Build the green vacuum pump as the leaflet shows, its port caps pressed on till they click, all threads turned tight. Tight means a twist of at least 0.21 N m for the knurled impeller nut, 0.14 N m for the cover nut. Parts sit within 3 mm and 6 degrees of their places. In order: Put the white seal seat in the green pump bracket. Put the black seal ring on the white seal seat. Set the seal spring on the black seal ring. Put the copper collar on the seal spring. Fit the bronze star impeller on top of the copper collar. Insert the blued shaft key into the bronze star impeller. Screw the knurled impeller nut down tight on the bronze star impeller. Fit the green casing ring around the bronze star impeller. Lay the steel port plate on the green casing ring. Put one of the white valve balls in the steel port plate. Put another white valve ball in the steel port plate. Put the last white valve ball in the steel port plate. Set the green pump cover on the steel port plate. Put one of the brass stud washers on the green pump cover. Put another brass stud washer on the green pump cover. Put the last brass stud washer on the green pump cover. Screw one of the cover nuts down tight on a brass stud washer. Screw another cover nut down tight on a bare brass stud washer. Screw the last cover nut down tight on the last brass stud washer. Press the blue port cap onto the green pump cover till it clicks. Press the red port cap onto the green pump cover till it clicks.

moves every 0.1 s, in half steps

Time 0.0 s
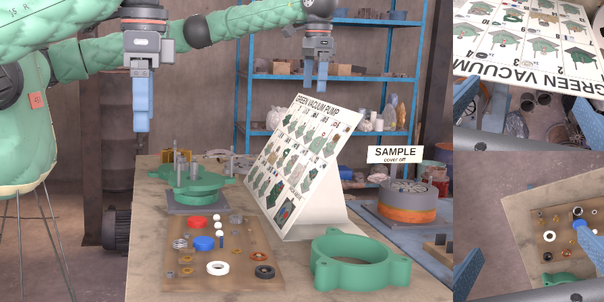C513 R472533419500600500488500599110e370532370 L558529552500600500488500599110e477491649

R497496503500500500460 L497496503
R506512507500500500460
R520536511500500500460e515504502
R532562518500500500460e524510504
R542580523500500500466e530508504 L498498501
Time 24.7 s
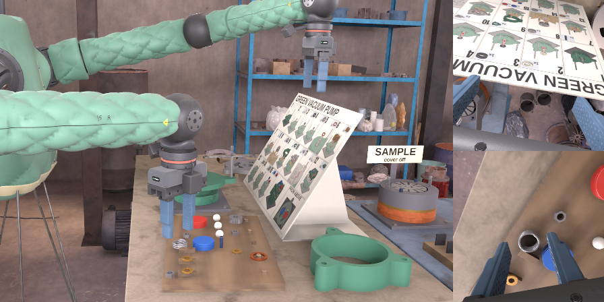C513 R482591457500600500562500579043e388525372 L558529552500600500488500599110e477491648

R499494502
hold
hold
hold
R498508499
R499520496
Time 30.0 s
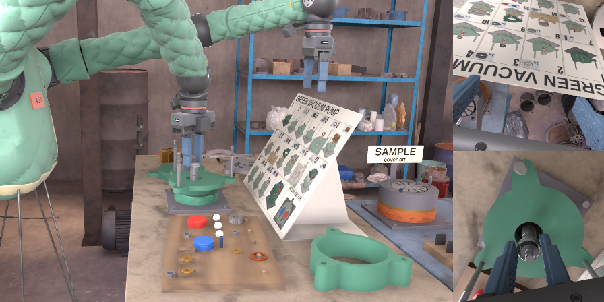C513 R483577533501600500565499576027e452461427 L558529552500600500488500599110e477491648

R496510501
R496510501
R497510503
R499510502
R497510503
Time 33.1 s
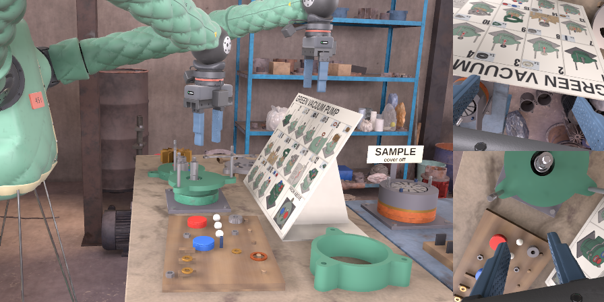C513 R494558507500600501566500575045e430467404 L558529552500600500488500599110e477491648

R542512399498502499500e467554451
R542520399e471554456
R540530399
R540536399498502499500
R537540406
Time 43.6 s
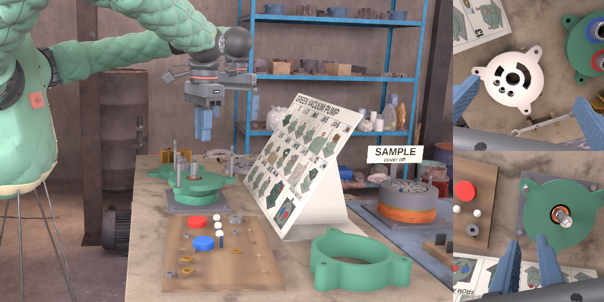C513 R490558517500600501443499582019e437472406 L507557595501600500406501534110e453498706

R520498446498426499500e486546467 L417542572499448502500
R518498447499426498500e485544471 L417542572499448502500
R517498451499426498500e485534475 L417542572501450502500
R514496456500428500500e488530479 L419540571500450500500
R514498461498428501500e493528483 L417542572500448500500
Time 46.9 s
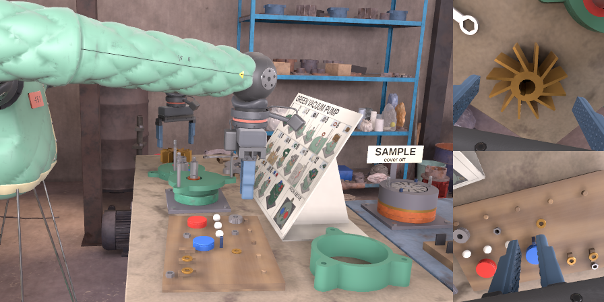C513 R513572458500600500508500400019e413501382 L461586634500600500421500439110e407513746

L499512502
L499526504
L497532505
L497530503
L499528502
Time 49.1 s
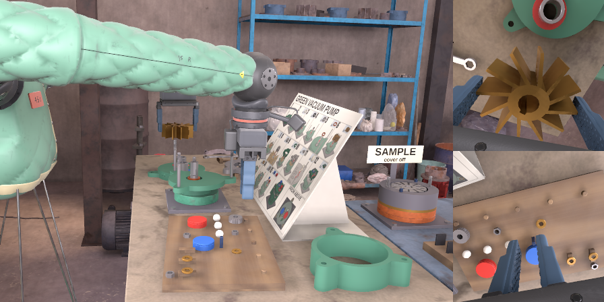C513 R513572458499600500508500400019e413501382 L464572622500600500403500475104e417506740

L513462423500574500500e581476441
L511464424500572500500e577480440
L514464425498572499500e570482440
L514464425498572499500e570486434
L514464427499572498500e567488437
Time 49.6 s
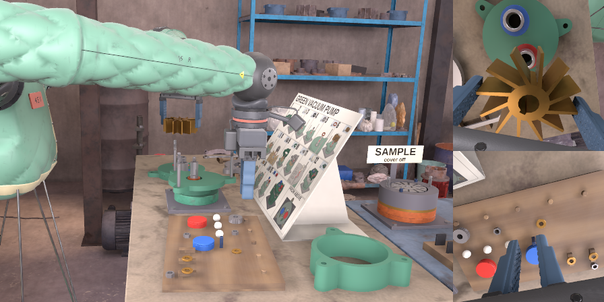C513 R513572458500600500508500400019e413501382 L468564602500600500408500539104e435500725

L513466430500572500500e563490438
L512466434500572500500e558494440
L511468437500572500500e554496441
L512466432500568500500e556496434
L515462421500564500500e561492422
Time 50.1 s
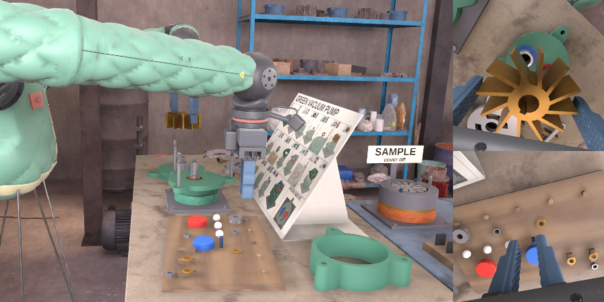C513 R513571458500600500508500400019e413501382 L472557584500600501448499586104e450497710

L516466410498562501500e562494413
L518472405498564501500e563500407
L514482419499566498500e553508418
L510486435499570498500e543512431
L509490443500572500500e537516441
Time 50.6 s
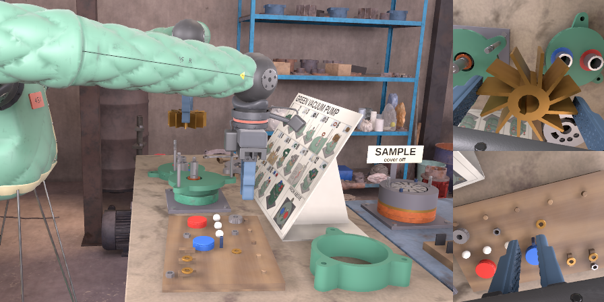C513 R513572458499600500508500400019e413501382 L477553563500600500505500600104e463497690

L512490440498572501500e537520435
L512492432500572500500e540520428
L514494425500574500500e540522422
L513494423500574500500e537520419
L512494426498570499500e532520422
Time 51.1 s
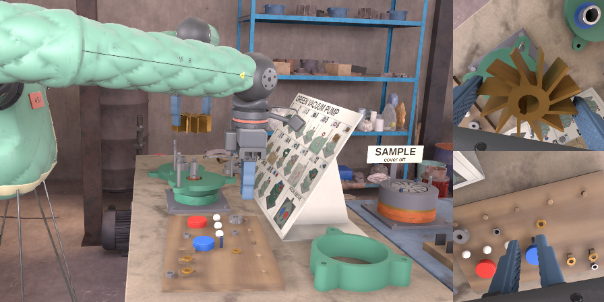C513 R513572458500600500508500400019e413501382 L481553545499600500565500576104e472500672

L510498435499568498500e528524432
L509504445499562498500e523524437
L507522460500544500500e519530451
L503536474500522500500e515534465
L501546487500508500500e511536480
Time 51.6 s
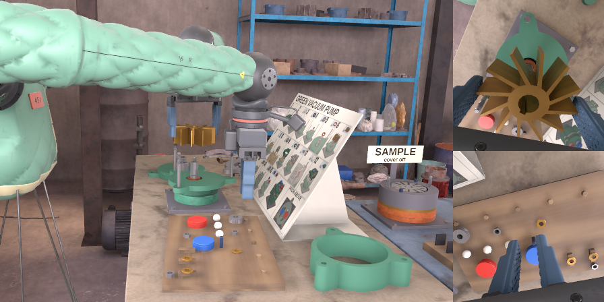C513 R513572458500600500508500400019e413501382 L483559533500600500589500546104e477506659

L499544498e507534490
L499526502e505524494
Le503512495
hold
hold
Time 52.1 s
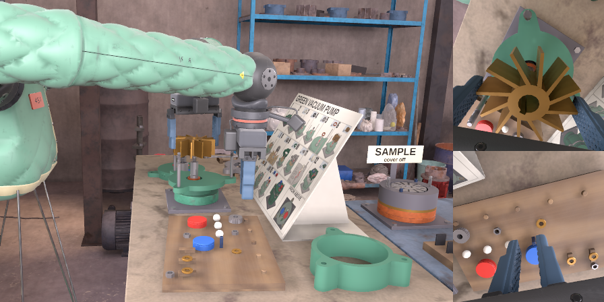C513 R513572458500600500508500400019e413501382 L483565533500600500589500545104e478510659

hold
hold
L499496502
L498500501
L498502501
L498502501
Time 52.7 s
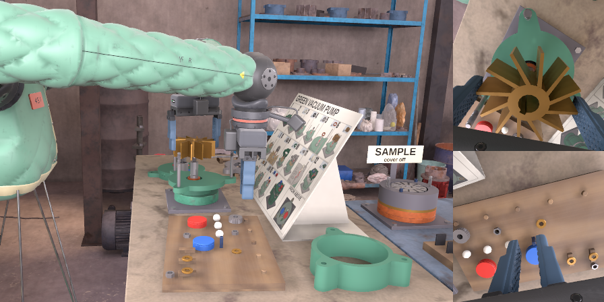C513 R513572458500600500508500400019e413501382 L484566533500600500589500545104e478511659

L498504501
L498504501
L498504501
L498504501
L496504501
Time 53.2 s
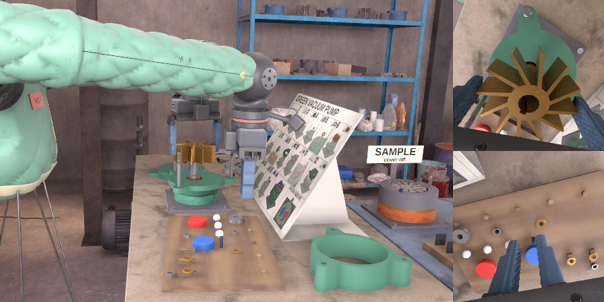C513 R513572458500600500508500400019e413501382 L484569532500600500589500545104e478512659

L496504501
L497504503
L499508502
L499512502
L499494502500500500500
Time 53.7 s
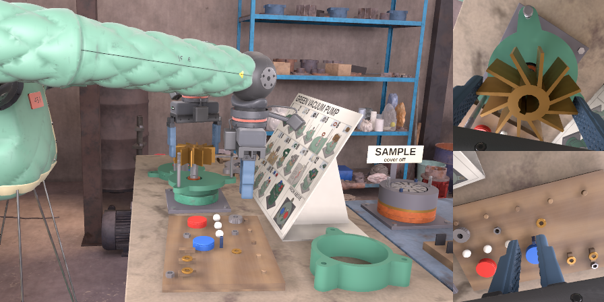C513 R513571458500600500508500400019e413501382 L484570532501600500589500545104e478513659

hold
hold
hold
hold
hold
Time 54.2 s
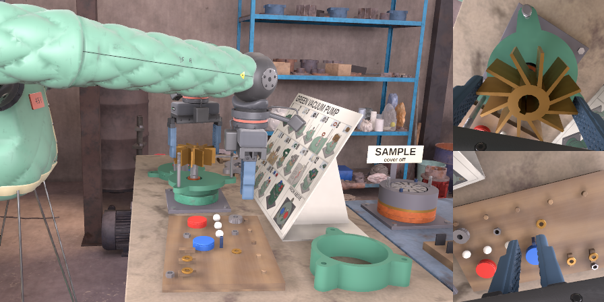C513 R513572458500600500508500400019e413501382 L484570533500600500589500545104e478513659

hold
L497498503
L497502503
L496506501
L496506501
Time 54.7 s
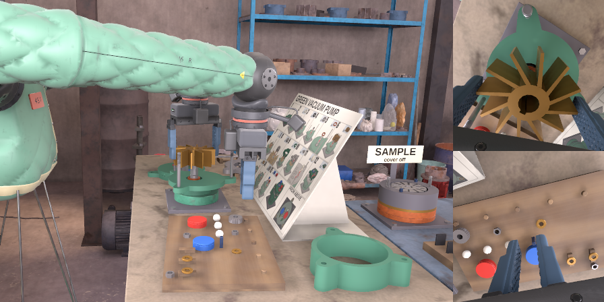C513 R513572458500600500508500400019e413501382 L484572533501600499589500545104e479514659

L496506501
L496504501
L496504501
L496504501
L496504501
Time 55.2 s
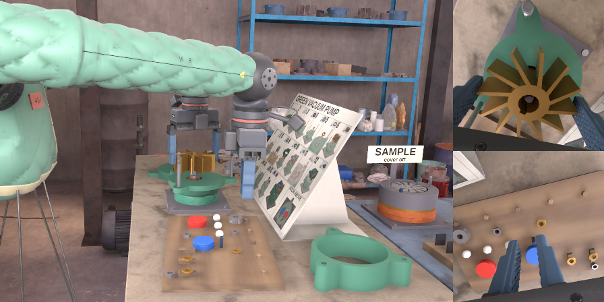C513 R513572458500600500508500400019e413501382 L484575532501600500589500545104e479516659

L496504501
L496504501
L496506501
L498506501
L498506501
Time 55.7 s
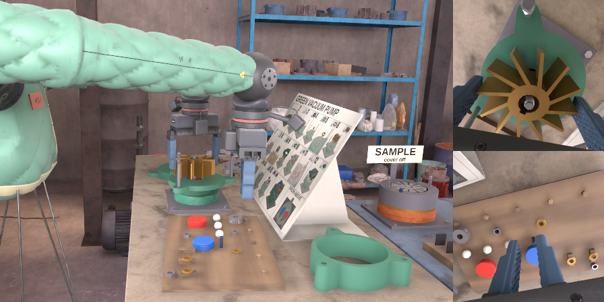C513 R513572458500600500508500400019e413501382 L484578532501600500589500545104e479518659

L496504501
L496500501
hold
hold
L496498501500500500510
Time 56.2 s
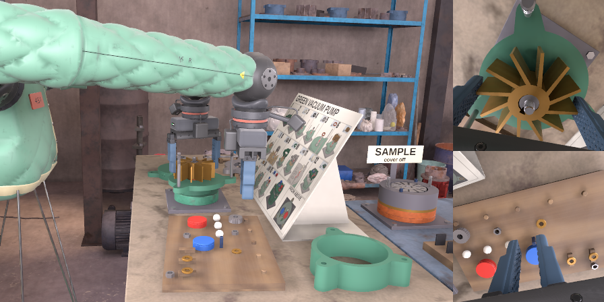C513 R513572458500600500508500400019e413501382 L484580532500600500589500545104e479519658

hold
hold
hold
hold
R488510501 L501478502
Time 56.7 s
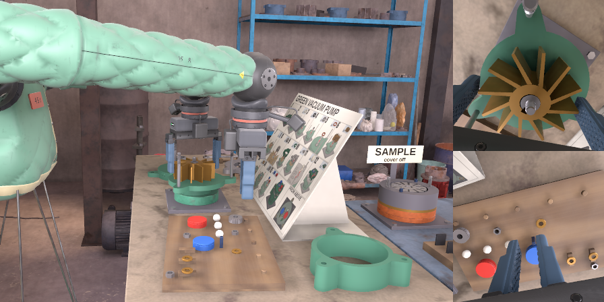C513 R513572458500600500508500400019e413501382 L484580532500600500589500545110e479519658

R473528500 L499450502
R460548499500502500500 L498420501
R454558499 L496404501
R460556499500502500500 L498410501
R475544499 L499434502e498468492
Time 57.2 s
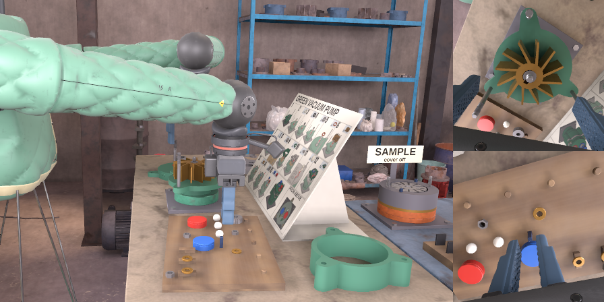C513 R504585457500600500507500400019e408508379 L484560532501600500589500545110e478509658

R488526501 L499460502
L499482502
hold
hold
R498496501
hold
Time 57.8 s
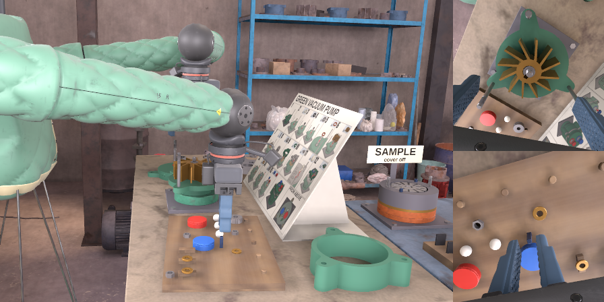C513 R504588457500600500507500400019e407509378 L484557532500600500589500545110e478506658

R498500501
R499512502499502498500
R499522502e517482510
R498524501
R498516501
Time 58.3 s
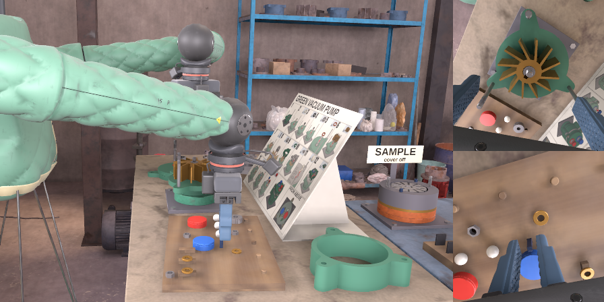C513 R504592457500600500506500400019e408507379 L484557532500600500589500545110e478506658

R496510501
hold
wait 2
R498496501500500500480
hold
hold
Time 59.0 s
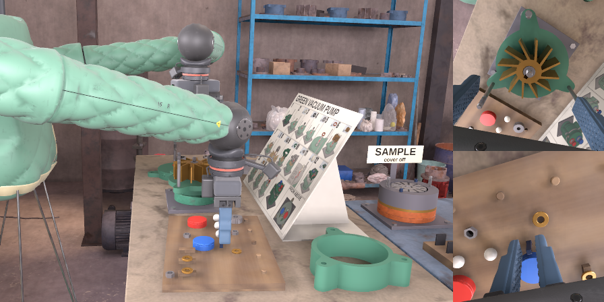C513 R504594457500600500506500400007e408507379 L484557532500600500589500545110e478506658

hold
hold
hold
L499498504500494500492
L504498513500476500500
L509498523500456500500
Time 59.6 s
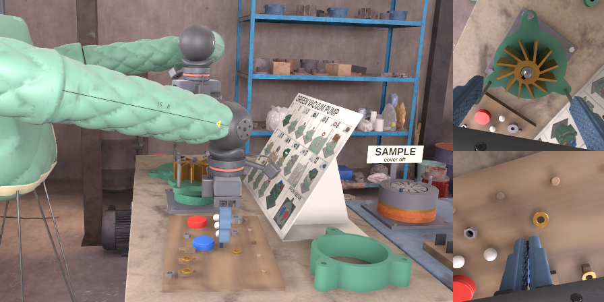C513 R504594457500600500506500400004e408507379 L484557534500600500584500555102e477506659

L513496532500440500500
L514496535500432500500e493494525
L514496535500430500500e491490527
L515498537500428500500e490490530
L514498535500428500500
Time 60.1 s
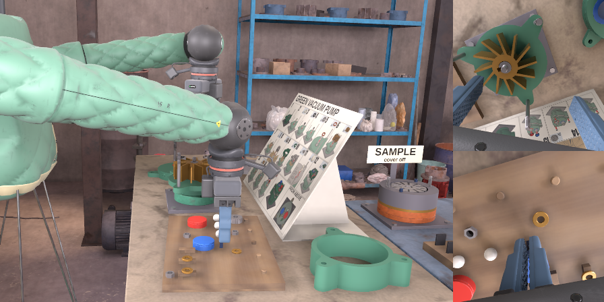C513 R504594457500600500506500400004e408507379 L489557542500600500537500593102e475503667

L517498537500428500500
L516496535499428498500
L514498535499428498500
L514498535500428500500
L514498535500428500500e490490522
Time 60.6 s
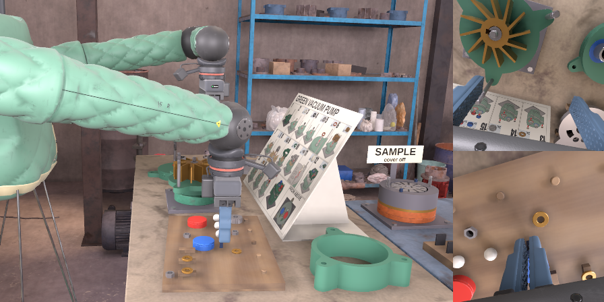C513 R504594457500600500506500400004e408507379 L493558551500600500474500597102e471501675

L516498535500428500500e489486520
R499488502 L514496535500428500500
R499462502 L514498533500428500500
R496434507500502500500 L514498533500428500500
R493412519500508500500 L513496532500428500500
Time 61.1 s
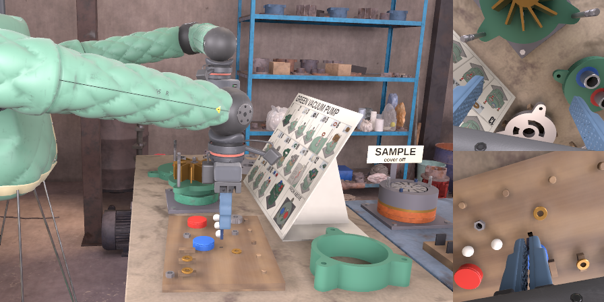C513 R503585458500600500505500400004e407506379 L497558559500600500421500562102e468497682

R488408537500520500500e516468512 L510496528499430498500
R482416561498536501500e530458518 L510498528499428498500
R477430579498546501500 L510498526500428500500e493490510
R475436588500550500500 L511498524500428500500e493488506
R474436591500552500500 L512498528500430500500e493492510
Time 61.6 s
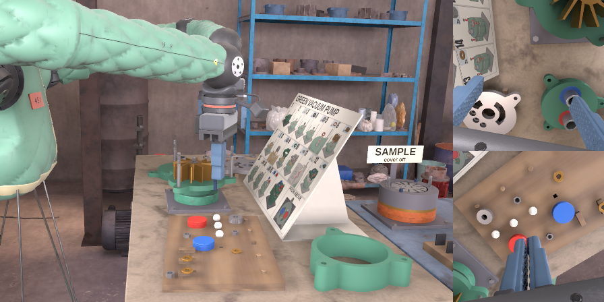C513 R499566475501600499470500405004e412496383 L501558566500600500400500503102e464493686

R474438591502554501500 L519500543500438500500e488498522
R473442595502554499500 L525502557500446500500e484502532
R472452598500554500500 L526508561500448500500e484506532
R471460600500556500500 L524510554500444500500
R471468602501560502500 L517508539500436500500
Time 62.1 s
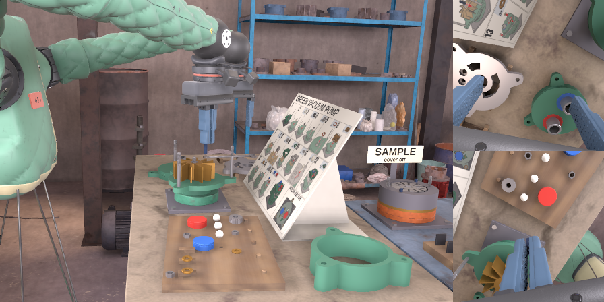C513 R492554499500600499429500430004e423478394 L507560579499600500412499453102e459492694

R472478604502562499500 L512506528500430500500
R470488604502562499500 L510504522501430498500
R471494602500562500500e563438582 L511504524501430498500e495492504
R474502591500558500500 L510504528500428500500e493492506
R478514575500548500500 L511504532500426500500e493498510
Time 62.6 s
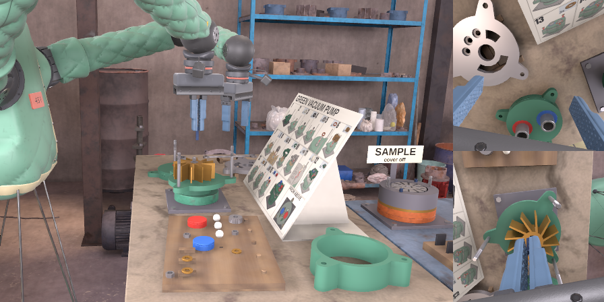C513 R486553524500600499403500475004e436460413 L510562585500600500457500410102e456490698

R485532548502528499500 L513506532500428500500e494498508
R491546527 L513506532500428500500
R495550512 L516506533500428500500
R497540503 L514508533500430500500
R498522501500500500500 L514508535500428500500
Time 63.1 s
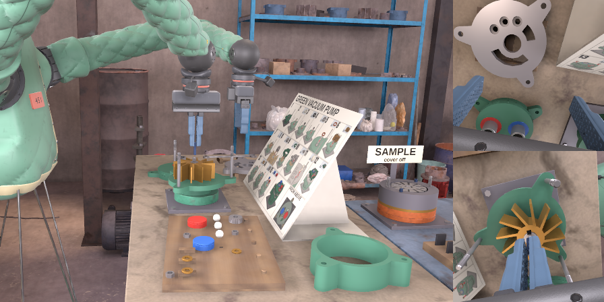C513 R484564529500600500401500483004e443458421 L514564593499600500519500402102e453488702

L515506537500426500500
L515506537502426499500e494498508
L514506535502430499500e495494504
L514508535500430500500e495498506
L516508535499428498500e495498506
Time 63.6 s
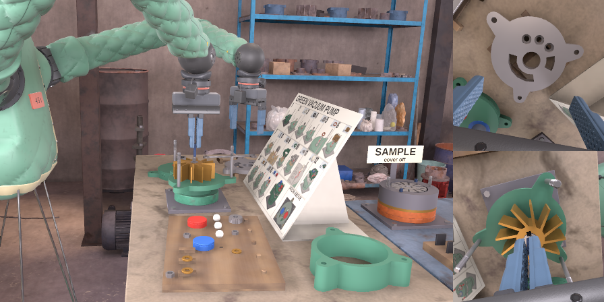C513 R484565529500600500401500484004e444459421 L519567602499600500574500433102e450486705

L516508535499428498500
L514508535500428500500
L514508535500428500500
L513506532500430500500
L510506526500434500500
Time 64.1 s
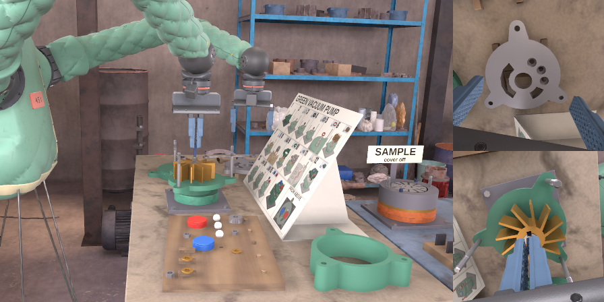C513 R484565529500600499401500484004e444459421 L523570611500600500600500490102e447485708

L508508521500444500500
L507516519502464499500e507504494
L507518517502484499500
L503512510
hold
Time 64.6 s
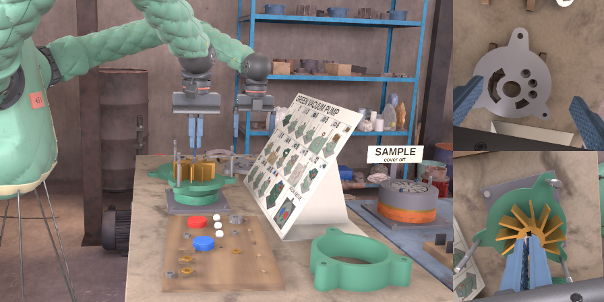C513 R484565529500600500401500484004e444459421 L525573614500600500599500513102e446485708

hold
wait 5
R496498501 L496496501
R496502501
R498506501
R498508501
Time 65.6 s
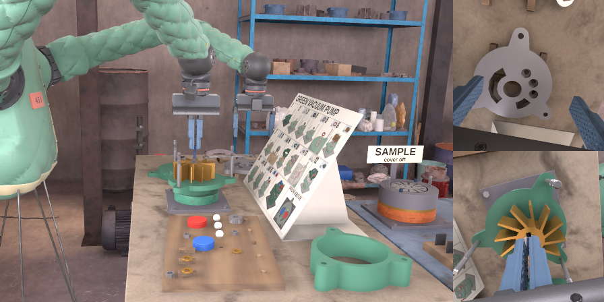C513 R484566529500600499401500484004e444459421 L524573614500600500599500512102e446485709

R498508501
R498508501502502499500
R498508501
R498508501500500500500
R498510501
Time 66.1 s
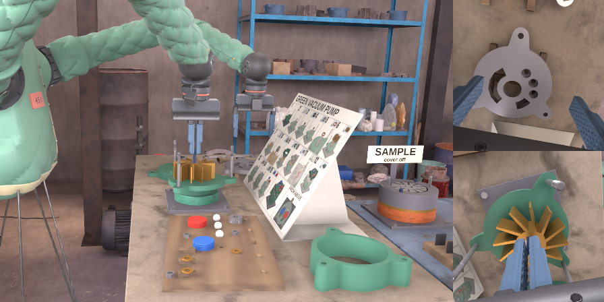C513 R484569529500600500401500484004e445460421 L524573614500600500599500512102e446485709

R498510501
R496508501
R497508503
R499510502
R498510501
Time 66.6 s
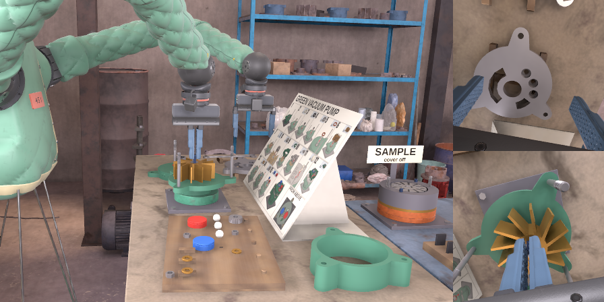C513 R484572529500600500401500484004e447461422 L524573614500600500599500512102e446485709

R498510501
R496510501
R496510501
hold
hold
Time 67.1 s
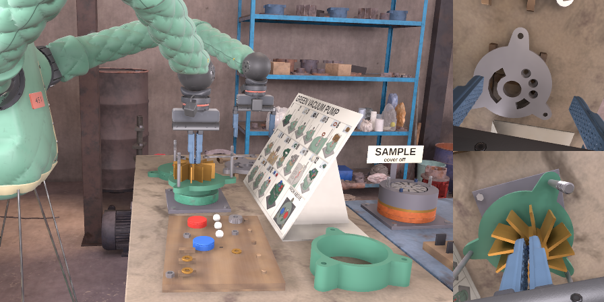C513 R484575529500600500401500484004e448462422 L524573614500600500599500512102e446485709

R498498501
hold
hold
hold
R498496501500500500510
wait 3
R496486501
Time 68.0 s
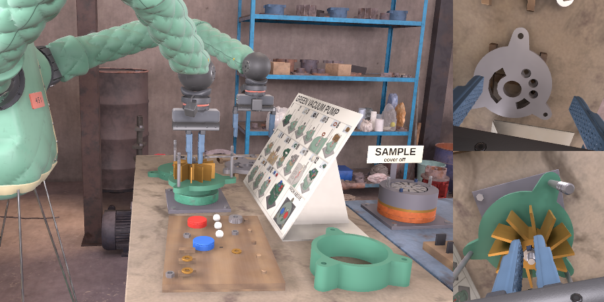C513 R484574529500600500401500484014e448462422 L525573614500600500599500512102e446485709

R496460501
R499436498
R506424492500498500500e477492484
R513432480500488500528
R523452464500466500500
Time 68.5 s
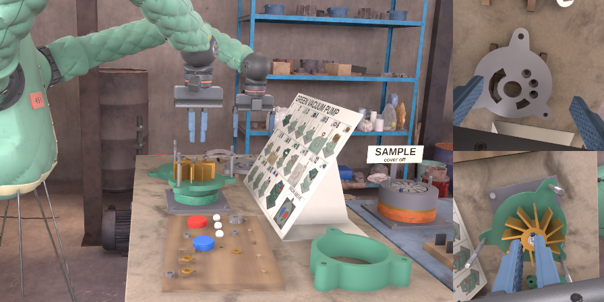C513 R486559526500600500402500478023e441459418 L524573614500600500599500512102e446485709

R531476449500448500500
R542490436500438500500
R546496428500434500500
R545500427499432498500
R541502432499432498500e490548465
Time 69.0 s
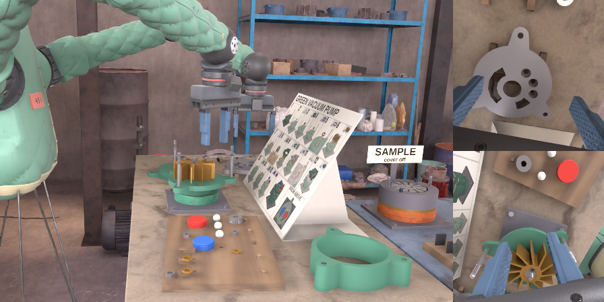C513 R498558509500600501429500430042e434470405 L525573614500600500599500512102e446485709

R539508439498432499500e498548471
R538516443498436499500
R534534446498448501500
R532550451500462500500 L499498502
R522574462500474500500
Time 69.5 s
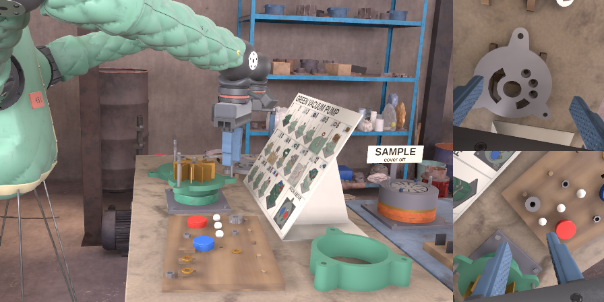C513 R507567495499600500468500405042e432481398 L525573614500600500599500512102e446485709

R518588474499482498500e525540501
R510596483499486498500e532526511
R505588490499490498500e533502522
R503566495e532494524
R499546498
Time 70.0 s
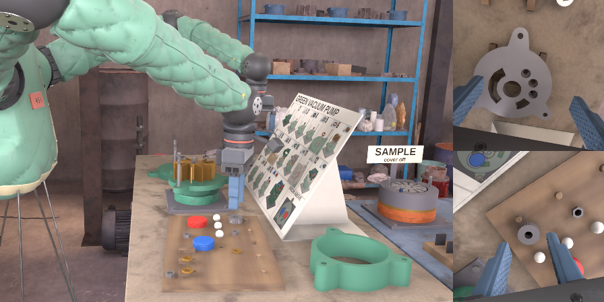C513 R510589491500600500477500403042e436485399 L525573614500600500599500512102e446485709

R498518501
hold
hold
hold
R499508502e519496515
R499520502e522490519
